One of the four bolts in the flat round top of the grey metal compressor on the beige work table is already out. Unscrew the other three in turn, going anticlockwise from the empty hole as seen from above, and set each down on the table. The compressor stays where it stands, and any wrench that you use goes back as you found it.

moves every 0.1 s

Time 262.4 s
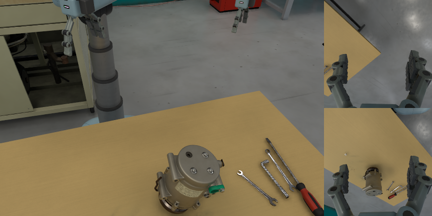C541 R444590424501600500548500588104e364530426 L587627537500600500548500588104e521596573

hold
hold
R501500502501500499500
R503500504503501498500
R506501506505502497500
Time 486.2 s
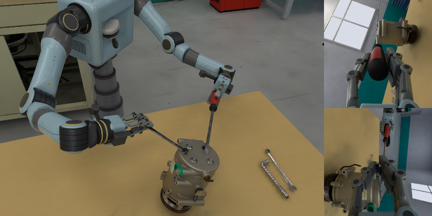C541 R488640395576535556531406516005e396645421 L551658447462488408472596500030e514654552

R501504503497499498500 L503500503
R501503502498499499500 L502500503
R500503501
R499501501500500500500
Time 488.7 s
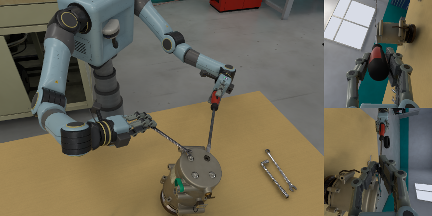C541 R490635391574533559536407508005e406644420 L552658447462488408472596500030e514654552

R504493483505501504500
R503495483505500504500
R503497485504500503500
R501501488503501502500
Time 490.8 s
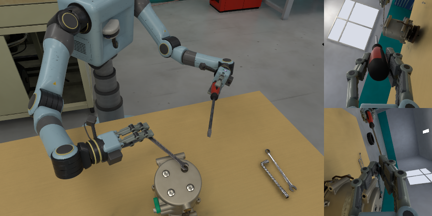C541 R489636383583510554522404484005e401646421 L552652454463485408473596495030e510662556

R496502503505504493500 L499499501499500500500
R496502503505504494500
R497502503504503495500
R497502503503503496500
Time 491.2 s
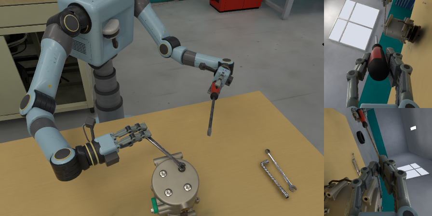C541 R487638385587497549510404476005e393649423 L552652455463484409473596494030e510662556

R498501502502502497500
R498501499
R497502495
R497504491500501499500
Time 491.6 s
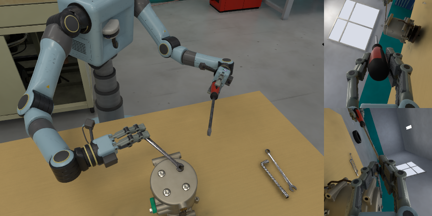C541 R486638384588493548507404474005e392650424 L552652455463484409473596495030e510662556

R496506487501502499500
R496507485501503499500
R495506486501503499500
R496505489
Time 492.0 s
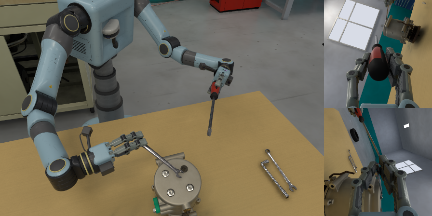C541 R485641379589491545504404473005e395650423 L552652454463484409473596495030e510662556

R497503492
R498502495500501500500
R498501498500502501500
R497500498
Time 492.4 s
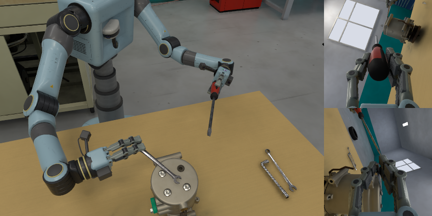C541 R484642376590490543502404473005e396650423 L552652454463484409473596495030e510662556

R496500498501502502500
R495501498501503501500
R494501498500504501500
R494501496500504502500
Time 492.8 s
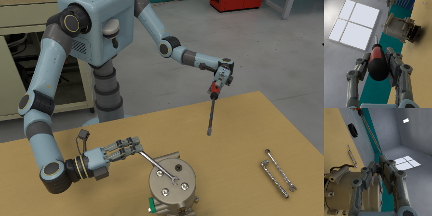C541 R482642376591491540503404473005e392649423 L552652455463484409473596494030e510662556

R494501496500504502500
R495501496501504502500
R495501497500504501500
R496501497500503501500
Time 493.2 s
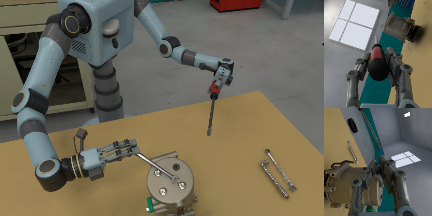C541 R480643374594493535503404472005e387648424 L552652455463484409473596494030e510662556

R497500498500502501500
hold
hold
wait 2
R501499500
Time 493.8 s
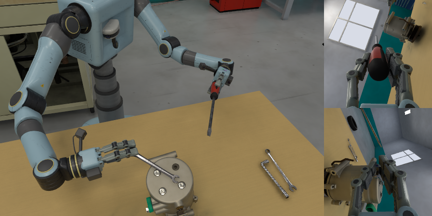C541 R480643373594494533503404472005e386647424 L552652454463484409473596495030e510662556

R502498500501500501500
R504497500501500502500
R504497500501499502500
R504497500501499502500
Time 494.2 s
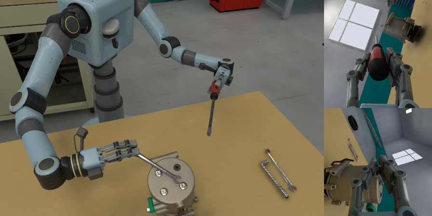C541 R481643373594495533505404472005e387647423 L552652454463484409473596495030e510662556

R504497500
R503497500500499502500
R502497501
R502497500
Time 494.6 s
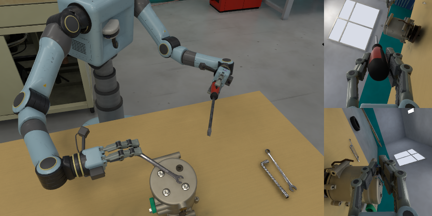C541 R482642373594497534508405471005e389647423 L552652454463484409473596495030e510662556

R500495499500499500500
R498492497
R495492495500498499500
R492496494
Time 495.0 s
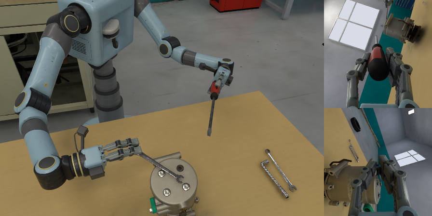C541 R482640371593497535508405471005e391646422 L552652454463484409473596495030e510662556

R488500493500498498500
R484502493
R481503492500498498500
R480504492
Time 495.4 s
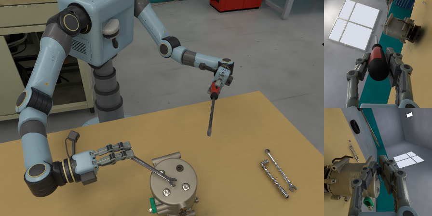C541 R476640368593495537507404471005e393645421 L552652454463484409473596495030e510662556

R481505492499498499500
R483507493499498499500
R487507495
R492507498
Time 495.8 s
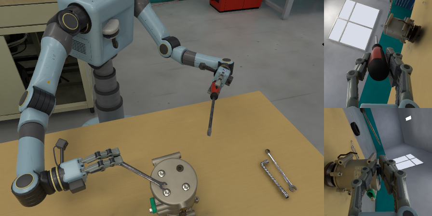C541 R469643365592494539506404472005e397643420 L552652454463484409473596495030e510662556

R495504500
hold
hold
hold
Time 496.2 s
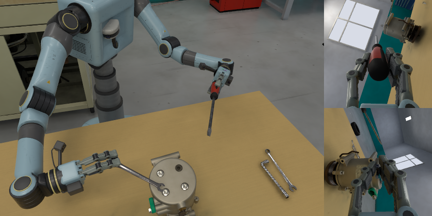C541 R468644365592494540506404472005e397643420 L552652454463484409473596495030e510662556

R498500500
R497500499
R497500497
R499500497501501501500
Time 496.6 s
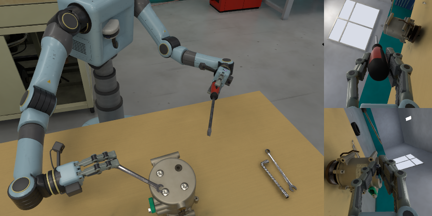C541 R467645364592494539506404472005e398642420 L552652454463484409473596495030e510662556

hold
R499500500
hold
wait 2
R500499500
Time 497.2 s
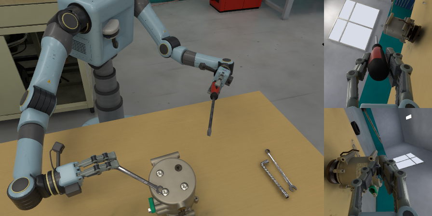C541 R467645364592494539506404472005e398642420 L552652454463484409473596495030e510662556

R501498499
R504498498
R507499498
R508500499
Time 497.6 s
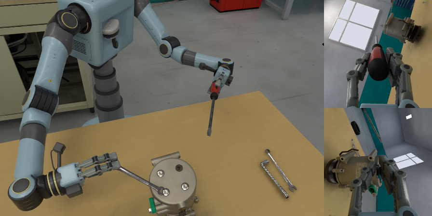C541 R468645363592494539506404472005e400641419 L552652454463484409473596495030e510662556

R506500500
R503500500
hold
hold
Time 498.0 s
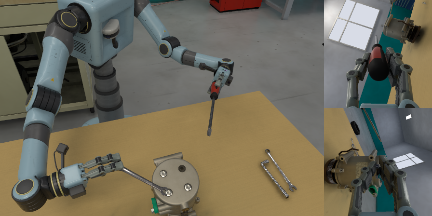C541 R470645363592494539506404472005e403640419 L552652454463484409473596495030e510662556

hold
R499499501
R500498501500499501500
R503498500
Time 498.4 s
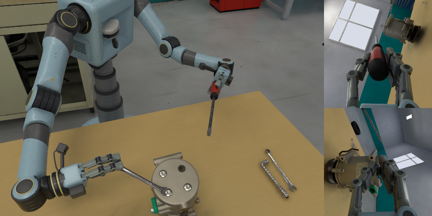C541 R470645362592495539507404472005e403640419 L552652454463484409473596495030e510662556

R508498499501499501500
R508499500
hold
hold
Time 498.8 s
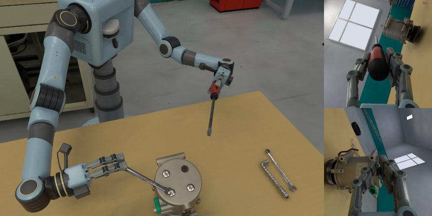C541 R472645362592495539507405471005e407638418 L552652454463484409473596495030e510662556

R499500500
hold
hold
hold
hold
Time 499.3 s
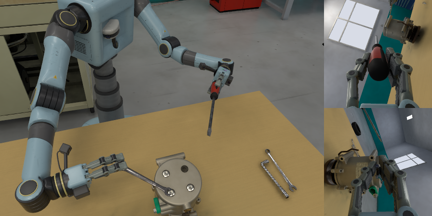C541 R472645362592495540507405471005e407637418 L552652454463484409473596495030e510662556

R506495500499501504500
R512491501499502508500
R515490502499502509500
R515491503499501508500
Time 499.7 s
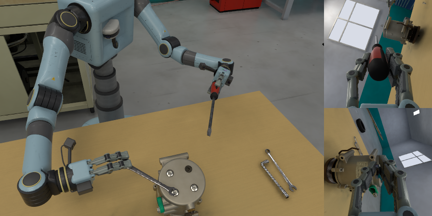C541 R475643362592502538514405472005e404639418 L552652454463484409473596495030e510662556

R515492503499500507500
R515492503499500506500
R513493503498499505500
R511494503498499505500
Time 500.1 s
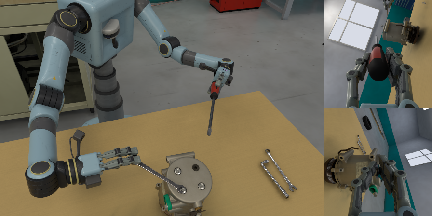C541 R481640363592511538522406474005e406638418 L552652455463484409473596494030e510662556

R509495503498499504500
R507496503499499503500
R505497503499499502500
R504498503499500502500
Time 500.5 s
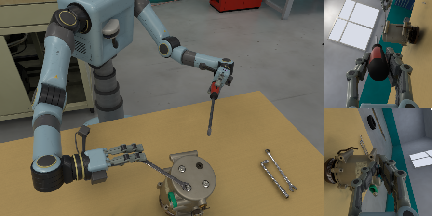C541 R485638364591517539527407476005e409637418 L552652454463484409473596495030e510662556

hold
hold
hold
R500499501500499500500
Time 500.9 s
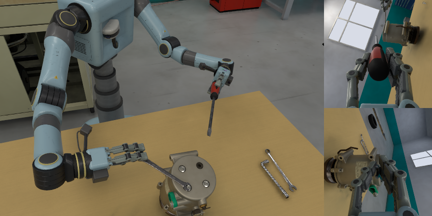C541 R486638365591518538528407477005e408638418 L552652454463484409473596495030e510662556

hold
R500499501
hold
hold
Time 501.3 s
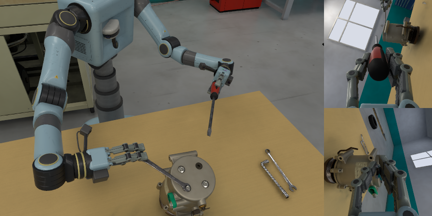C541 R486638365590518539529407477005e409637418 L552652454463484409473596495030e510662556

R501500502500500501500
R503500504499501502500
R506499507498503503500
R509498510497504504500
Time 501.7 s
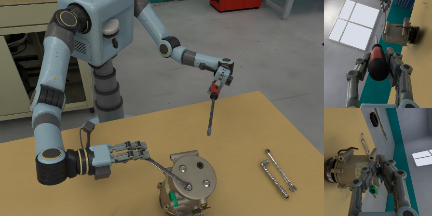C541 R487638367591522536531407479005e407639418 L552652454463484409473596495030e510662556

R510497512497504504500
R511497513496503504500
R511497514495502504500
R511497515495502504500
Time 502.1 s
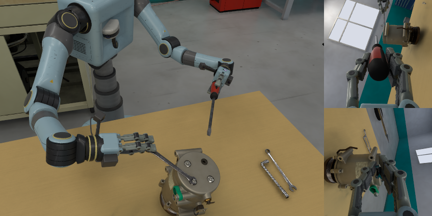C541 R492637372591529531535408483005e401642420 L552652455463484409473596494030e510662556

R510498516494502504500
R509499517494501504500
R508500517493501503500
R507501518493501502500
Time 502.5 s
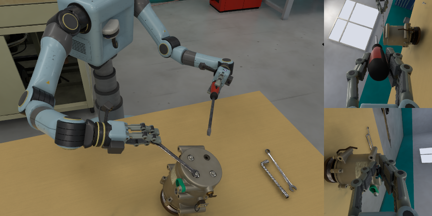C541 R495636378590536526539409490005e396644420 L551652455463484409473596494030e510662556

R506503520492502502500
R504503521492502501500
R503503521492503501500
R502503521493504500500
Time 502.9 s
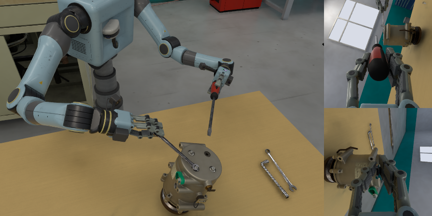C541 R498638386590540517541409500005e387642421 L552652455463484409473596494030e510662556

R501504520494506499500
R501505518494506499500
R500504515495505499500
R500503511497504499500 L500499501
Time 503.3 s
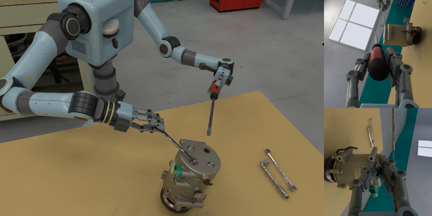C541 R498640393592540506540408505005e376635422 L552652454463484409473596495030e510662556

R500501507499502500500
hold
L500499500
hold
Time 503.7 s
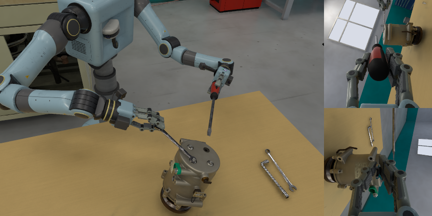C541 R499640394592540505540408505005e374632422 L552652455463484409473596495030e510662556

hold
R501500502500500500500
R502501503500501500500 L499498499
R504501506500502500500
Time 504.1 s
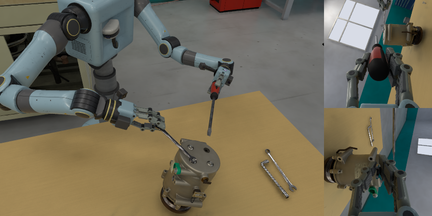C541 R499641395592540504540408505005e374633422 L552652454463484409473596495030e510662556

R505502508500502500500 L499498498
R506503510500502500500 L499498498500501500500
R507503510499503499500 L499498497
R508503511499504499500 L499498496
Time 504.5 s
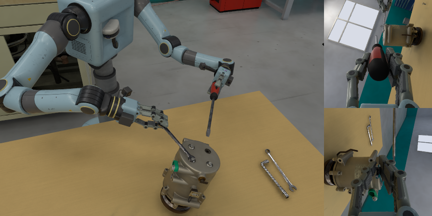C541 R502642398592539499539408505005e375636422 L551652453462485409473596495030e511661555

R510504511499504499500 L498498496500500500500
R512504512499504499500 L498498496
R513505512499505499500 L498499496
R514505512499505500500 L498499495500500500500
